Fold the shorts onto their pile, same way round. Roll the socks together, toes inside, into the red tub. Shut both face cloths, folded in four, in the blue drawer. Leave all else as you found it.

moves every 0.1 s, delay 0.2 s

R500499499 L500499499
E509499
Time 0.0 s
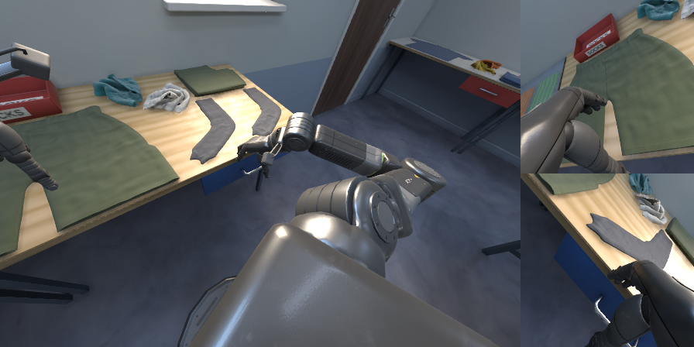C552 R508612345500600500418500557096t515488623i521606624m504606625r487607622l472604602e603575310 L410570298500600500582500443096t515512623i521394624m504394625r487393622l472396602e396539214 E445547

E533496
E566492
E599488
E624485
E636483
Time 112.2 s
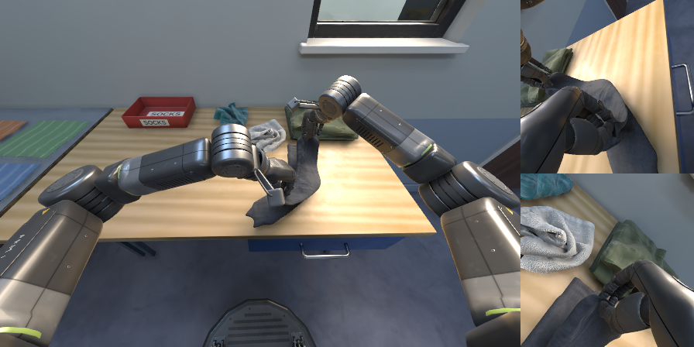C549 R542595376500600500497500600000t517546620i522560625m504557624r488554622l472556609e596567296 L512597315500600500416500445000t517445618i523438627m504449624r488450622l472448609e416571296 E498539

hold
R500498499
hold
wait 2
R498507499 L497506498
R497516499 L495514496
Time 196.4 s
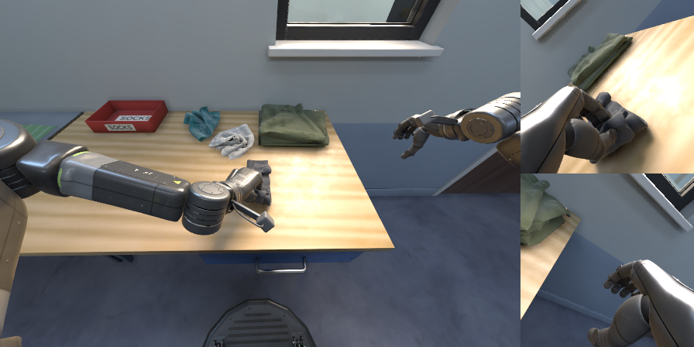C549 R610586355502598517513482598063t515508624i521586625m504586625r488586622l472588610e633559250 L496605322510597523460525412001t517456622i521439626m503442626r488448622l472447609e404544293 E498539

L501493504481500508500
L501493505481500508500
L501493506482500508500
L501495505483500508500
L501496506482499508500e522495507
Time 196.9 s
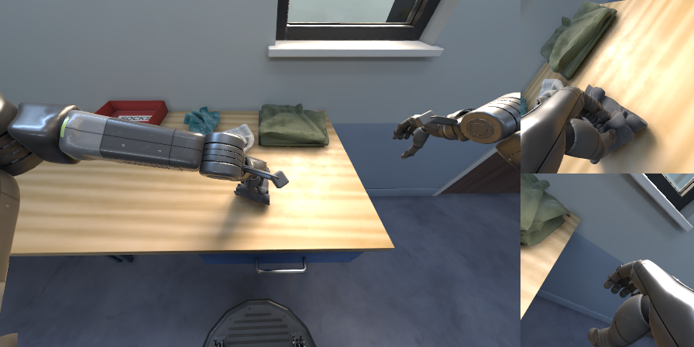C549 R610586355502598517513482598063t515508624i521586625m504586625r488586622l472588610e633559250 L497601323494599488460486410001t517456622i520439626m503442626r488449622l472447609e412532295 E498539

L502497506482499507500e524498508
L502498506482500507500
L502500506483500507500
L501500507485500507500
L501501508486499507500t502477488m501510496
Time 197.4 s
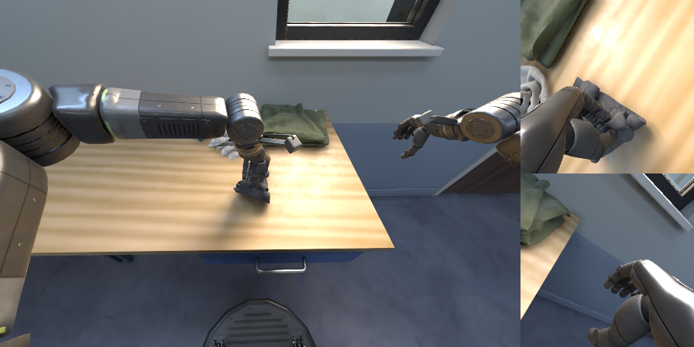C549 R610586355502598517513482598063t515508624i521586625m504586625r488586622l472588610e633559250 L497600325483590460463457418001t517456622i520440626m503442625r488449622l472447609e421531298 E498539

L502501508485499507500l500501500
L502502509485499506500i500521492
L502503510485500506500t502476488r500501500
L502503510486500507500
L503503509487500506500
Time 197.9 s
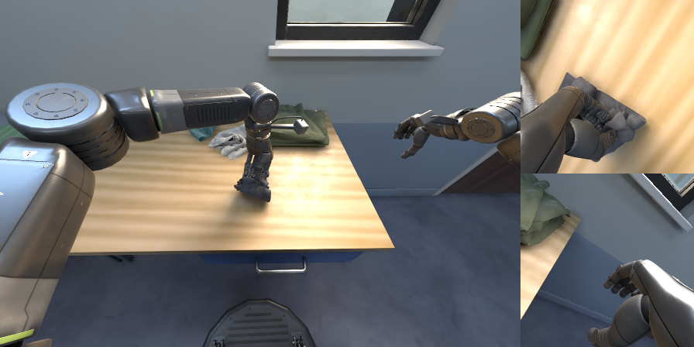C549 R610586354502598517513482598063t515508624i521586625m504586625r488586622l472588610e633559250 L498600329474574438471432432001t517457622i521440626m503443626r488449622l472448609e435537302 E498539

L502503509492499503500i499521492
L501504509
L500506509
L501508509t500474487m501510495e515514500
L502510510r500501500l500501500e516518499
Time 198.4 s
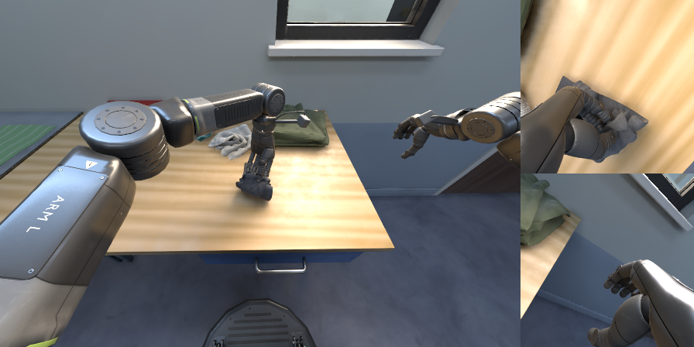C549 R610586354502598517513482598063t515508624i521586625m504586625r488586622l472588610e633559250 L499602334470561427476421443000t519458623i524441627m503444625r488450622l472448609e449543303 E498539

L502510508e515517499
L500506504e510510500
hold
hold
hold
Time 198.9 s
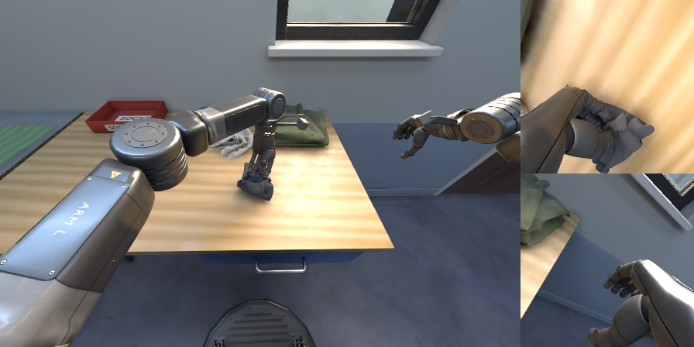C549 R610586354502598517513483598063t515508624i521586625m504586625r488586622l472588610e633559250 L500607338470562427476421443000t519457623i524441627m503447624r488451622l472449609e455550303 E498539

hold
L499499499507499498500m502507497e484500502
L499498499514497495500t499481492i496517493m501505498r500498500l500498500
L498496499517497493500t497494498i496509497m501501500r500495500l500495500
L498496498516497493500t496506502i497502499m500496501r500492500l500492500e464496499
L499497498514498494500t496508502i498501499m500495501r500493500
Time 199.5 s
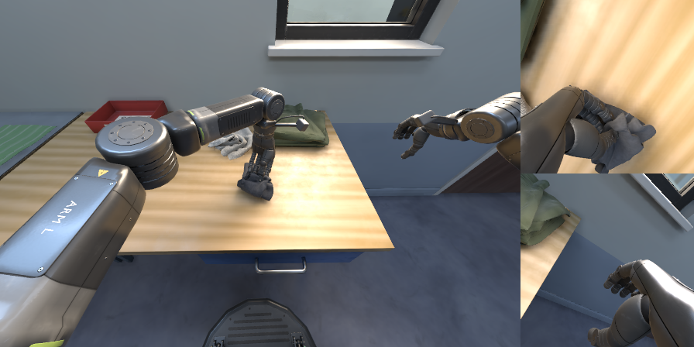C549 R609586354502598517513483598063t515508624i521586625m504586625r488586622l472588610e633559250 L500607338473569433475428436000t519457623i524441627m504446624r488450622l472448609e447549304 E498539

L500498499512499495500t497508501i499501498r500495500l500495500
L500498499511500495500t498505500i499501499m500497500
L499498499512500495500t498504500i500499500r500498500l500498500
L498499500513500495500t499504500i500498500m500498500r500497500l500497500
L499499500514500495500t500502500i500496500m500498500r500497500l500497500
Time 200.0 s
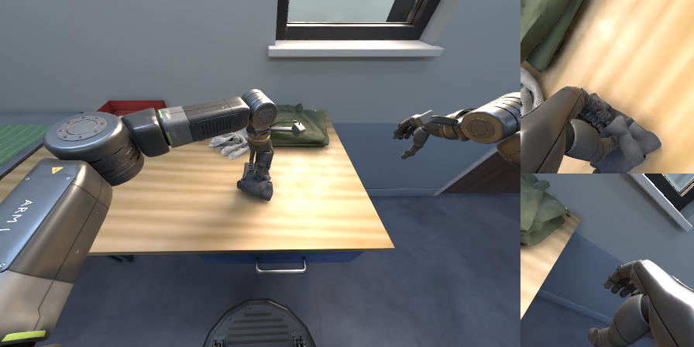C549 R610586354502598517513482598063t515508624i521586625m504586625r488586622l472588610e633559250 L501607339482586452471448420009t515466625i521442625m504441626r488442622l473440609e433547303 E498539

L500499500513500495500i500496500m500497500r500496500l500496500
L500500501511500496500t501500500
L500501502510499496500t501503500i500496500m500496500r500496500l500496500
L500501501509500497500t501502500i500498500m500498500r500498500l500498500
L500500501508500497500t501506499i500495500m500495500r500495500l500495500
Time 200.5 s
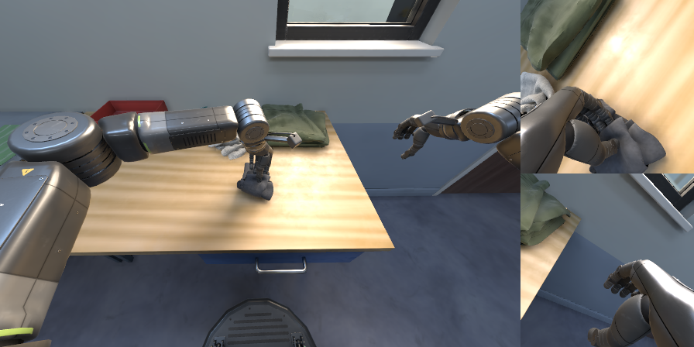C549 R610586355502598517513482598063t515508624i521586625m504586625r488586622l472588610e633559250 L501607341490595472467470410016t514469625i521438625m504438625r488437622l472435609e424547301 E498539

L500500501507500497500t501503499i500498500m500498500r500498500l500498500
L500501502506500497500t500508499i500494500m500494500r500494500l500494500
L500501502505500498500t500505500i500497500m500497500r500497500l500497500e498499499
L500501502505500498500t500508500i500494500m500494500r500494500l500494500
L500499502505500499500r500497500l500497500
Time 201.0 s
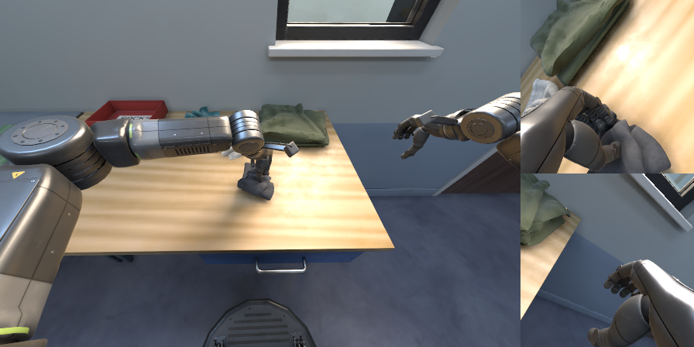C549 R610586355502598517513482598063t515508624i521586625m504586625r488586622l472588610e633559250 L502608343495599486466485407030t515477624i521432625m504432625r488431622l472429609e420548300 E498539

L500493501503500499500t500508500i500494500m500494500r500495500l500494500
L500484500l500496500
L499478499r500497500
L499478499t500498500
L499478499t500496501
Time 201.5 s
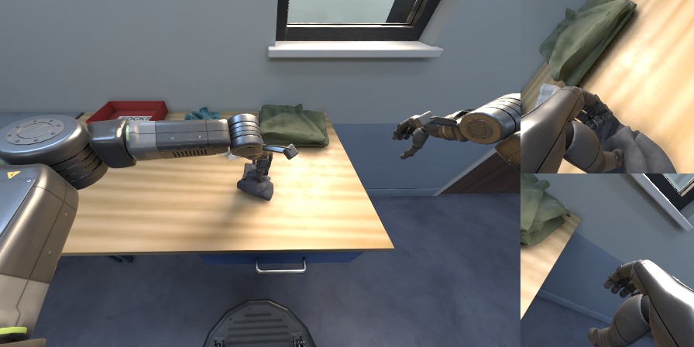C549 R610586355502598517513482598063t515508624i521586625m504586625r488586622l472588610e633559250 L502605344497600491466491406047t515486624i521424625m504425625r488425622l472422610e420546300 E498539

L498480498501500500500t500500501i500496500m500496500r500496500l500496500
L495484491507499498500m500495500r500495500e491490496
L492489484514499495500r500496500e480493492
L490493479518499494500
L489493478518498493500i500499500
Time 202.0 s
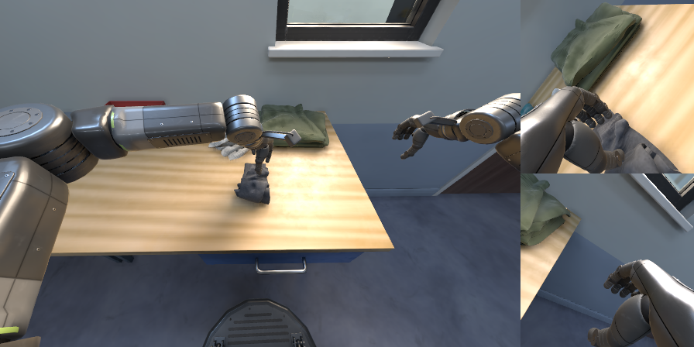C549 R610586355502598517513482598063t515508624i521586625m504586625r488586622l472588610e633559250 L502596343498600495466494406049t515485625i521421625m504421625r488421622l472419610e418541299 E498539

L490494478517498494500l500499500
L491494481517499494500
L495496487511500496500
hold
L499499499
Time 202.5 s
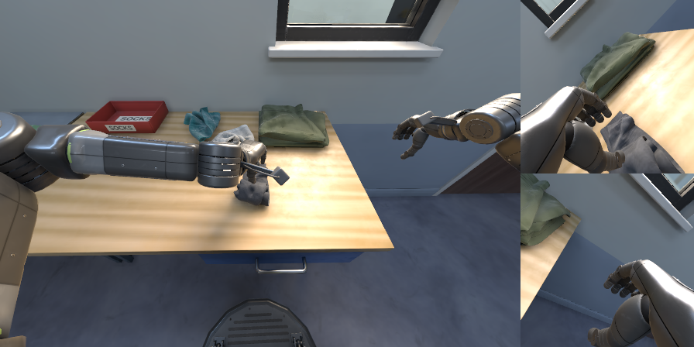C549 R610586355502598517513482598063t515508624i521586625m504586625r488586622l472588610e633559250 L498593334508596526470528409052t515486625i521420625m504419625r488419622l472417610e407544295 E498539

hold
hold
hold
L499499497 B501500500
L499499494 B504500500
L500499491 B508500500
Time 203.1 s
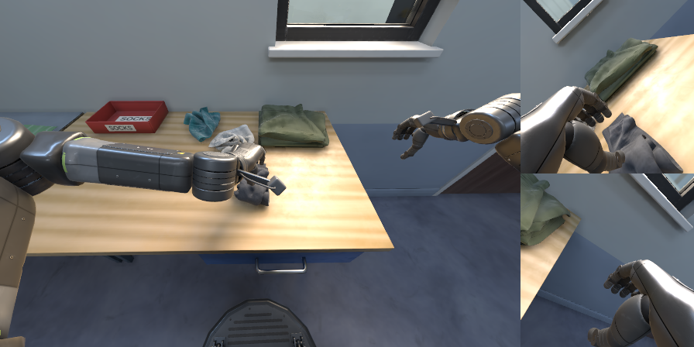C549 R610586355502598517513482598063t515508624i521586625m504586625r488586622l472588610e633559250 L497593333510595529470531410052t515487625i521420625m504419625r488419622l472417610e406544294 E498539

L500499489e502496501 B511500500
L500500488 B513500500
L499499486 B514500500
L499499485 B513500500
L500499486 B511500500
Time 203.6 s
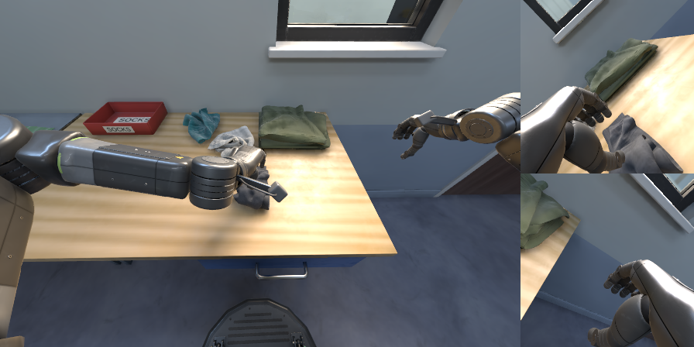C549 R610586355502598517513483598063t515508624i521586625m504586625r488586622l472588610e633559251 L497592329510595530470531410052t515487625i521420625m504419625r488419622l472417610e406543294 E498539

L500499489 B509500500
L500498492 B506500500
hold
L499499498
hold
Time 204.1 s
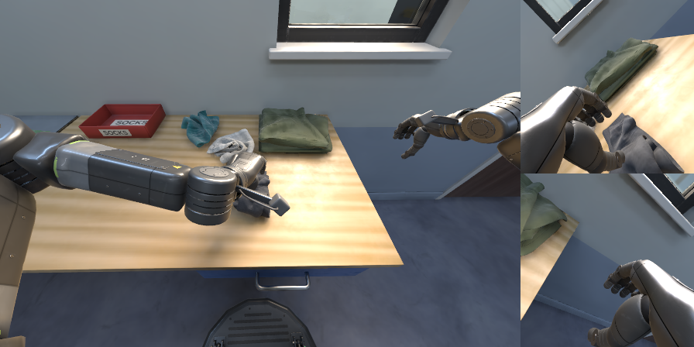C549 R610586354502598517513482598063t515508624i521586625m504586625r488586622l472588610e633559250 L498592323510595529470531410052t515487625i521420625m504419625r488419622l472417610e407543294 E498539

hold
hold
hold
hold
hold
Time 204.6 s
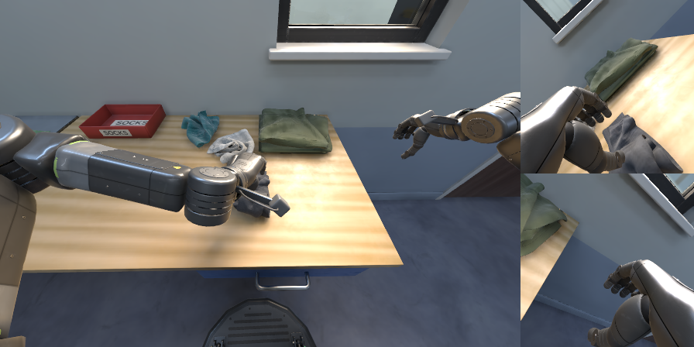C549 R610586355502598517513482598063t515508624i521586625m504586625r488586622l472588610e633559250 L498592323509595529470531410052t515487625i521420625m504419625r488419622l472417610e407544295 E498539

L498504489500499500500t500503500i500497500m500498500r500497500l500498500
L497509479
L497512473500498500500i500498500
L496512473
L497512473501498500500e511508506
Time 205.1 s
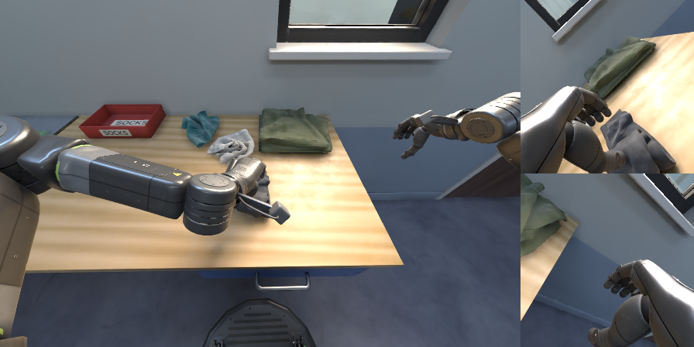C549 R610586355502598517513482598063t515508624i521586625m504586625r488586622l472588610e633559250 L497594319509595529471531409056t515488625i521418625m504418625r487417622l472415610e407545295 E498539

L497512475e510508506
L498512485500499500500e508509504
L499512496e504509502
L500512502e502508501
L500512502e501508500
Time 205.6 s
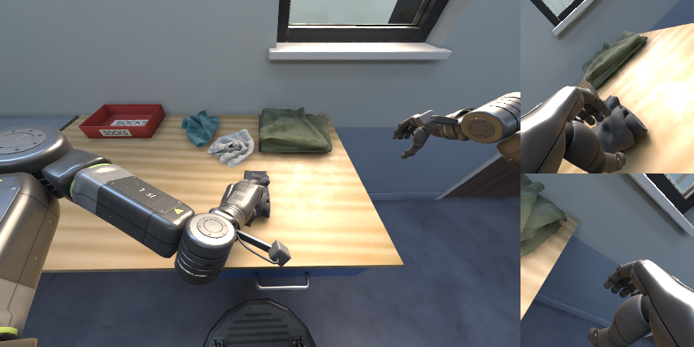C549 R610586355502598517513482598063t515508624i521586625m504586625r488586622l472588610e633559250 L496601307509595530474532409057t515489625i521417625m504418625r487416622l472415610e412550297 E498539

L500510502e501507500
L500511502e501507500
L500512502
L500510502t500498500i500503500m500503500r500503500l500502500
L500507502501500499500t500496500i500502500m500501500r500507500l500506500
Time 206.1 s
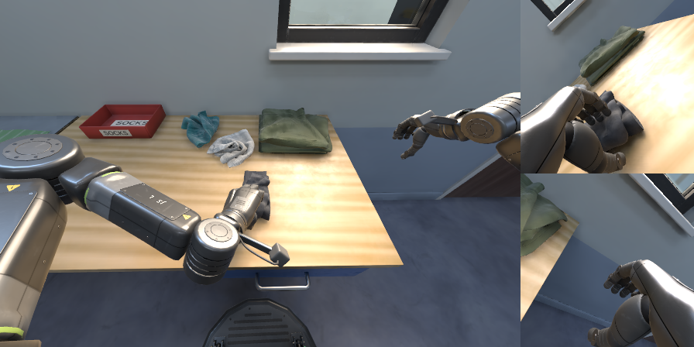C549 R610586355502598517513482598063t515508624i521586625m504586625r488586622l472588610e633559250 L496607309508595530474531409057t515489625i521417625m504418625r487416622l472415610e412554298 E498539

L500502502503500499500t501488499i500506500m500503500
L500501503504500499500t500496500i500504500m500504500r500503500l500502500
L500501503504500499500t500496500i500505500m500505500r500504500l500503500
L500500503504500499500t499498500i500505500m500505500l500503500
L500500502504500499500t500495499i500503500m500501500r500505500l500505500
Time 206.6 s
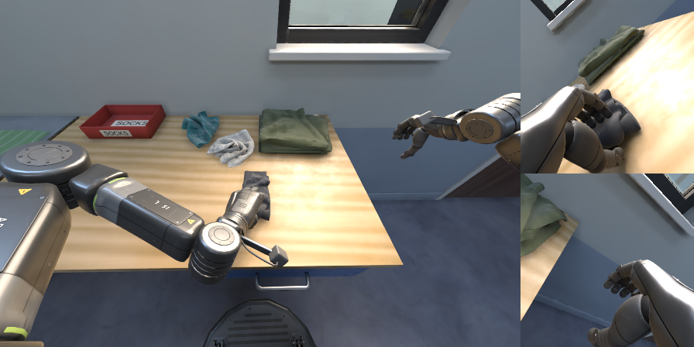C549 R610586355502598517513482598063t515508624i521586625m504586625r488586622l472588610e633559251 L497611311509594533474534410045t516481624i521422625m504421625r488423622l472420610e412557298 E498539

L500501502505500498500t501485497i500507499m500503499r500504500l500505500
L500501502506500498500t502474493i500513497m500506498r500504500l500505500
L500500502507500498500t502471491i499516496m500509498r500503500
L500500502508500498500i499514497m500508499r500504500l500504500e505504502
L499500501509500497500t501487495i500511498m500507499r500505500l500505500
